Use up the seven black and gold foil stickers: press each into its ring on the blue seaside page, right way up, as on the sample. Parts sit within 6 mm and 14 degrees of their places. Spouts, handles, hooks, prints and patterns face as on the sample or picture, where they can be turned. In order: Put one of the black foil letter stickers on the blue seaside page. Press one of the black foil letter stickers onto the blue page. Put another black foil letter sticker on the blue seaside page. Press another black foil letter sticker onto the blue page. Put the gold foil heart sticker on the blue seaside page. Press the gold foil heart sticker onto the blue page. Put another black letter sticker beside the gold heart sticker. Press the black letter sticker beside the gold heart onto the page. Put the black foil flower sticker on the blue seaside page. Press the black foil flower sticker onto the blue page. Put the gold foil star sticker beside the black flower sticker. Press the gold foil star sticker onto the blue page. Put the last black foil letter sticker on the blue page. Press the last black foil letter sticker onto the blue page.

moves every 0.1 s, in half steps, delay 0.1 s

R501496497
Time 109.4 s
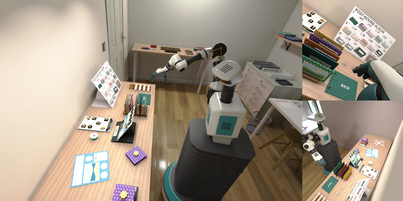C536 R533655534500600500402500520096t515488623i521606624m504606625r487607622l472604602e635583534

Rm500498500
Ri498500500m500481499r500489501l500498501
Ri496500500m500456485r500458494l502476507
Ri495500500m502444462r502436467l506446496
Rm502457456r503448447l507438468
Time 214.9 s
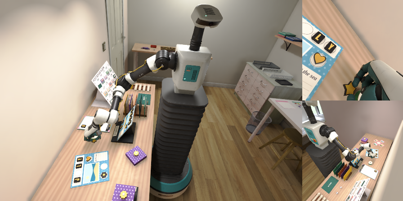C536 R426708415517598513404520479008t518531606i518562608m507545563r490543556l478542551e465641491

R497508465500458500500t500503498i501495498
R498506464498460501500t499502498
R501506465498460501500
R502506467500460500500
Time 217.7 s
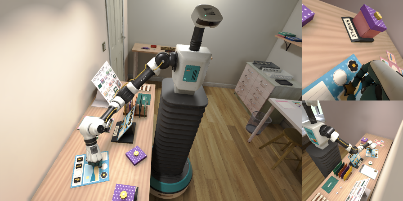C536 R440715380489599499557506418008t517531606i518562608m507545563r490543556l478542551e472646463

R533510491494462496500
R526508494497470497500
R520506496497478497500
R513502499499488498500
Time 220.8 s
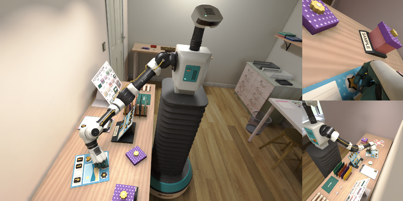C536 R444721381494599492576499435016t517525606i518568606m507544573r490541563l479538558e474645457

Ri499501502r500500502
Ri499502503l500500501
Rr500499501
R501498504r500499501
R501486504i499502503
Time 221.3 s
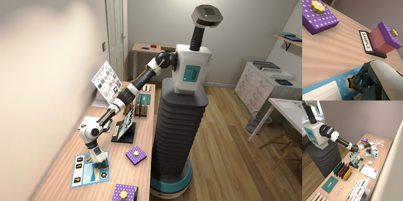C536 R444721381494599491576499435016t517525606i517568606m507543574r490541565l479539560e474645456

R500478504501504502500i499502503
R496478506501512502500
R487482512501524504500i500499499
R482482514501534504500
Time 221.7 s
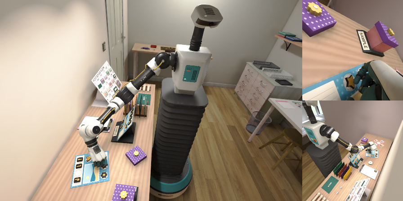C536 R443718382493599493572500431017t517525606i517570610m507543574r490540566l479539560e472645461

R477482518501538504500
R475482519501540502500
R473486519503540501500
R473486519503540501500
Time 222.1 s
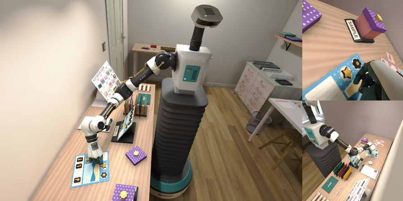C536 R438715386489599496552502414017t517525606i517569608m507543574r490540566l479539560e469645471

R474488521503538501500
R474488521501538502500
R476490520501538502500
R476490520503536501500
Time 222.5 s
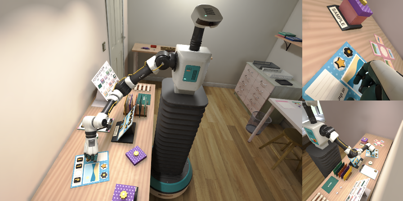C536 R432714390488599501527504404017t517525606i517569608m507543574r490540566l479539560e466643479

R476490520503536501500
R474490521503536501500
R476492520502536499500
R475492523502536499500
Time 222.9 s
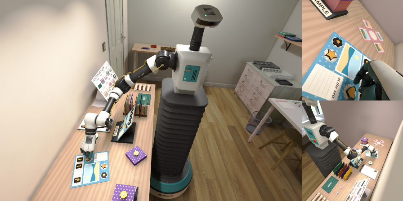C536 R427712394489599505502506400017t517525606i517569608m507543574r490540566l479539560e464641484

R475492523500536500500
R474492526500536500500
R474492526502536499500
R473492528502538499500
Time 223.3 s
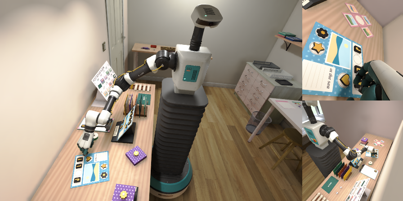C536 R421711399491599508478506403017t517525606i517569608m507543574r490540566l479539560e463639488

R471492529502538499500
R470492532500538500500
R470492533500538500500
R472492537500540500500
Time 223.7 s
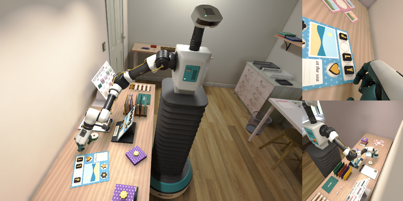C536 R415710405494599511453507412017t517525606i517569608m507543574r490540566l479539560e461636491

R471492540499542498500
R470494542499542498500
R469494545499542498500
R471496546498542501500
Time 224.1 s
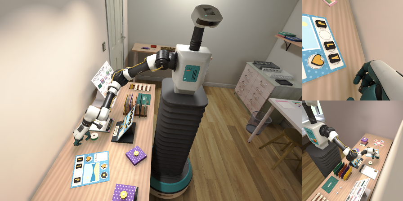C536 R409710413499599511431507428017t517525606i517569608m507543574r490540566l479539560e459632495

R471496551498542501500
R472498554497540499500
R473498556496540500500
R476500559496540501500
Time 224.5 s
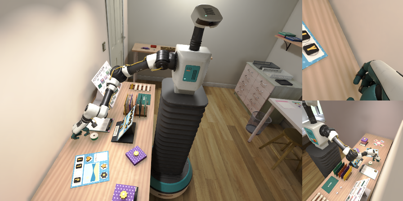C536 R403710423502600509413506450017t517525606i517569608m507543574r490540566l479539560e456626498

R478504563496540501500
R479504565496538501500
R481508570496538501500
R483512576495538504500
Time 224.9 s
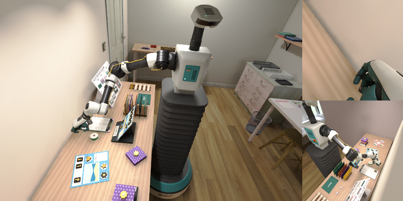C536 R398711436503600505403504476017t517525606i517569608m507543574r490540566l479539560e454620501

R486514577495536504500
R489514574495532504500
R491512564495526504500
R495510552497520503500
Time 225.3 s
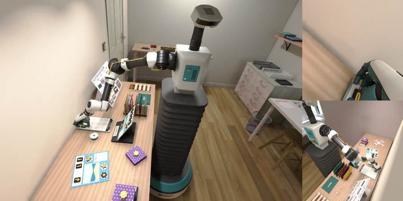C536 R395715451501600501400501499017t517525606i517569608m507543574r490540566l479539560e453615504

R498506533499512503500
R502500514
hold
hold
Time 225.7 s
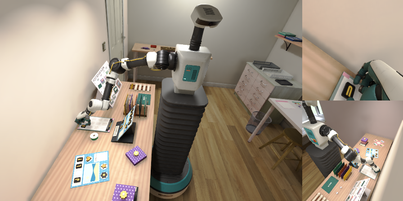C536 R394717457500600500400500506017t517525606i517569608m507543574r490540566l479539560e454615507

hold
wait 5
R497498499t500496500i500504499
R495504498
R496510500
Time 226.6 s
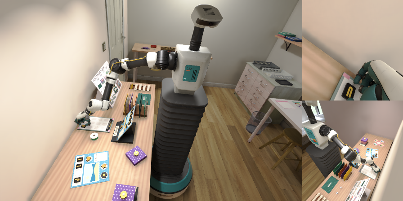C536 R393717457500600500400500506019t517523606i517571608m507543574r490540566l479539560e454616507

R502510499
R504508500
R504506499
hold
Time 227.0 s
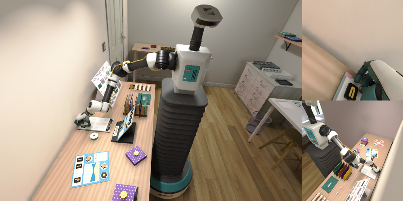C536 R393720457500600500400500506022t517521606i517573607m507543574r490540566l479539560e457622507

R502498499
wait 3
Rt500505500i500495500
hold
hold
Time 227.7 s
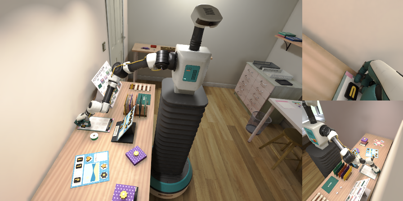C536 R393721457500600500400500506021t517522606i517572607m507543574r490540566l479539560e458623508

Rt499498500i500496500
Ri500496500
Rt500500499i500498500l500500499
Rt501506499i501495498m500500497r500500498l500500498
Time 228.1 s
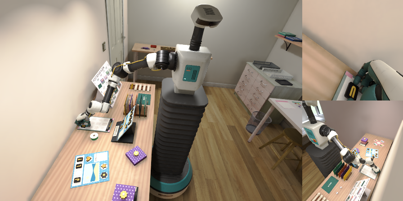C536 R393721457500600500400500506018t516523606i517567608m507543574r490540566l479539560e458623508

Rt501510497i501492496r500500497l501500497
Rt501510498i502491496m500500497
R502490499t501511497i502489496m500500497r500500497l501501497
R502484499m500500497r500500497
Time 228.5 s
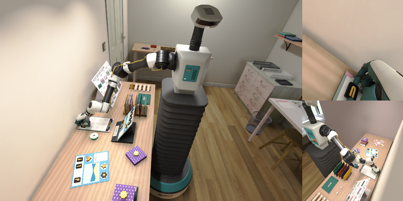C536 R393721457500600500400500506016t517524606i517567607m507543572r490540563l479539557e458623508

R502476499m500500497l500500498
R502472499i502489495m500500497r500500497l500500498
hold
R504488499t500511495m500500497r500501497l500501498
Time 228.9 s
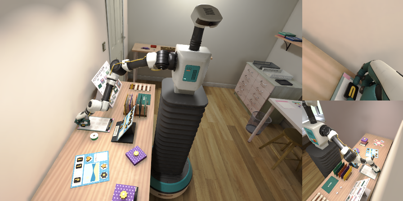C536 R393717457500600500400500506016t517525607i518567608m507543568r490540560l479540555e455617507

R504494499
Rm500500497l500501498
Rm500501498r499501498
R504492490501498497500
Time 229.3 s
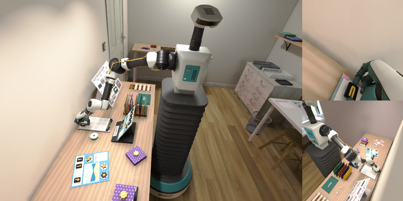C536 R393717457500600500400500506016t517525607i518567608m507543565r491541558l479541553e454615506

R507488474502490495500
R512482454503482492500m500501499r500502499l500501499
R515480440504474490500
R516478438504470490500
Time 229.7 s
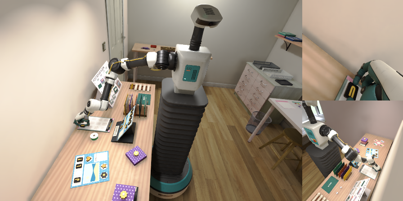C536 R394715452503600501400503500016t517525607i518567608m507544563r490542556l478541551e453615504

R516480438504466490500
R516482444505466491500
R517484450505466491500
R516484455506466493500
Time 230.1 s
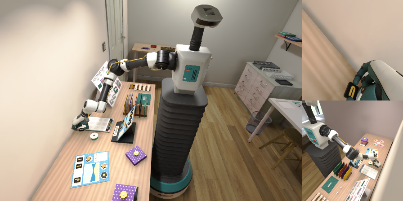C536 R396712440510599506403511478016t517525607i518567608m507545563r490543556l478542551e452616500

R517484457504466494500
R518488460505464496500
R517488463505464496500
R518490465503464497500
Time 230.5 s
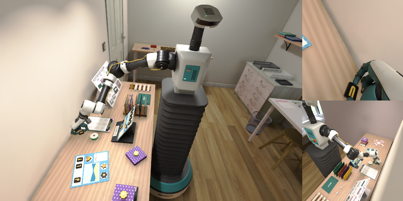C536 R399710431512599512411516456016t517525607i518567608m507545563r490543556l478542551e453618498

R517490467503462497500
R519492471504462499500
R519492473502462499500
R520494475502462499500
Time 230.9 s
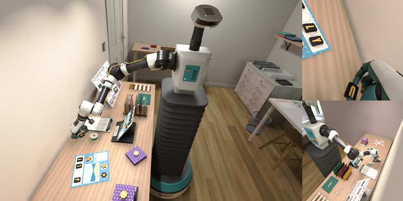C536 R402709425510598518426519436016t517525607i518567608m507545563r490543556l478542551e453621495

R519492477502460499500
R520494479502460499500
R519494482500460500500
R519494484500462500500
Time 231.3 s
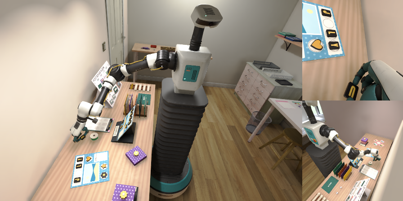C536 R405709420505598521446521418016t517525607i518567608m507545563r490543556l478542551e454622494

R518494486500462500500
R519494488500462500500
R520496490500462500500
R518494491500462500500
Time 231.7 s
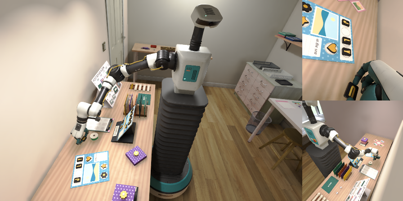C536 R408709417500598522470521407016t517525607i518567608m507545563r490543556l478542551e453622492

R519494493500462500500
R518494497500462500500
R518494497500462500500
R519494499497464499500
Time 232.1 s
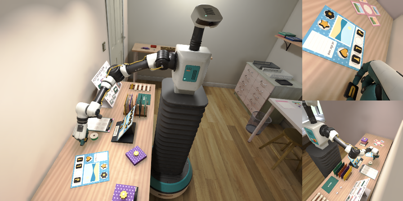C536 R411708415494598521495521402016t517525607i518567608m507545563r490543556l478542551e453622491

R520494501497462499500
R519492503497462499500
R519492503499462498500
R520492507499462496500
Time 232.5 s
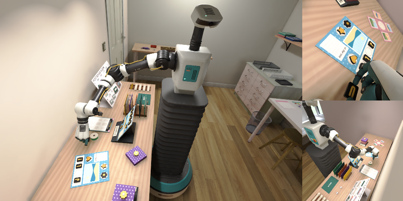C536 R414708415490598517521519404016t517525607i518567608m507545563r490543556l478542551e452620490

R521494509499460496500
R520492511497458497500
R520492513497458497500
R521490515499460496500
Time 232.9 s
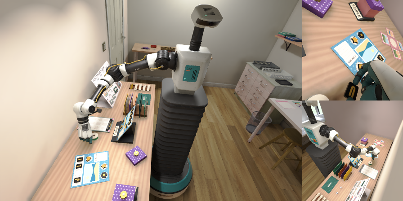C536 R418707416488598513546517413016t517525607i518567608m507545563r490543556l478542551e452619488

R520490518498460494500
R521490520498460494500
R520490522497458493500
R521490526499458492500
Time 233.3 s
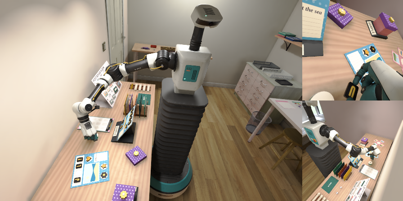C536 R421706420488599507569513429016t517525607i518567608m507545563r490543556l478542551e451618488

R520490529499460492500
R519490531499462492500
R521490535501460491500
R522492539501460491500
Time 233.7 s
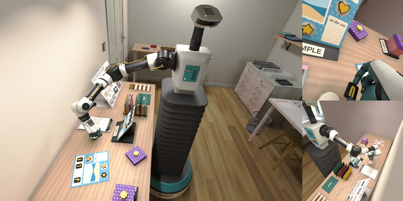C536 R425705425492600503587508451016t517525607i518567608m507545563r490543556l478542551e451618487

R521492541503460490500
R520494544502462488500
R521496547504462488500
R521500552504462488500
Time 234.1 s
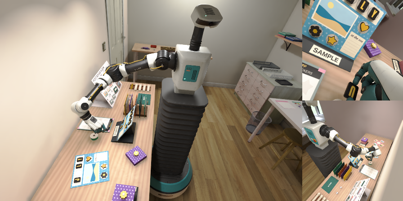C536 R429704433498600502597502478016t517525607i518567608m507545563r490543556l478542551e452619487

R519502557506462487500
R517504553506466487500
R515504543504474490500
R512502530504482494500
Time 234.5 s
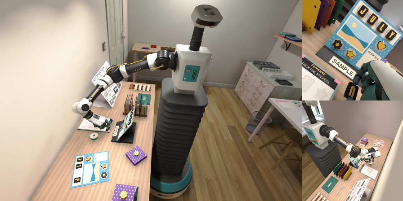C536 R432705443507600505600493503016t517525607i518567608m507545563r490543556l478542551e453621487

R506500515503492497500
hold
hold
hold
